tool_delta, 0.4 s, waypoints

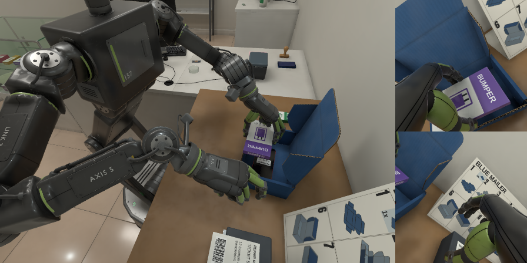R 72 430 215, 29 95 -11, 94 -31 -17, 73, tips 15 3 125, 24 91 126, 6 90 125, -10 40 66, -22 39 59. L 172 467 420, -4 99 -16, -94 2 35, 72, tips 16 -4 125, 24 -91 125, 7 -91 125, -10 -43 56, -22 -42 51. Base. Camera 609, -4 72 69, 100 6 0

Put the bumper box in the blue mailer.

R500500500500500500501t500500500i500499500m499500500r500500500l500500500 L491471553499501500486t503458492i499522499m499521497r500501500l500500500 B500500500
